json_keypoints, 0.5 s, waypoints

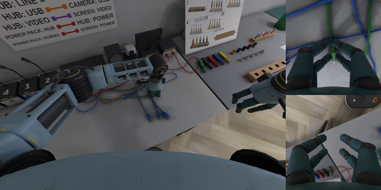R 291 -371 189, 1 0 -100, 0 100 0, 27, tips 18 -21 131, 19 21 131, -19 21 131, -19 -21 131. L 449 -60 17, 0 0 -100, 99 12 0, 0, tips 19 3 131, 19 -10 131, -19 -10 130, -19 11 130. Base. Head 0 60. Camera 119 -2 570, 50 0 -87, 0 -100 0
{"right": {"points": [289.6, -370.9, 309.4, 290.7, -393.8, 189.4, 290.6, -347.2, 189.5], "thumb": [18.1, -21.4, 130.6], "index": [18.6, 21.4, 130.8], "middle": [-18.6, 21.3, 130.8], "ring": [-18.6, -21.4, 131.2]}, "left": {"points": [449.0, -60.7, 137.1, 459.2, -59.0, 17.1, 439.4, -61.5, 17.0], "thumb": [18.8, 3.3, 130.9], "index": [18.6, -10.3, 131.1], "middle": [-18.6, -9.7, 130.2], "ring": [-18.6, 11.5, 130.5]}, "base": [0.0, 0.0, 0.000], "head": [-0.001, 1.049]}

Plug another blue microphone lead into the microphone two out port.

{"right": {"points": [289.7, -371.1, 309.4, 290.8, -394.0, 189.4, 290.7, -347.3, 189.5], "index": [18.6, 21.5, 130.8], "middle": [-18.6, 21.4, 130.8], "ring": [-18.6, -21.5, 131.1]}, "left": {"points": [448.7, -61.3, 160.2, 459.2, -59.8, 40.3, 439.4, -62.3, 40.2], "thumb": [18.9, -27.8, 105.8], "index": [18.6, 35.4, 91.4], "middle": [-18.6, 33.0, 92.7], "ring": [-18.6, -32.4, 92.6]}, "base": [0.0, 0.1, 0.000], "head": [-0.001, 1.047]}
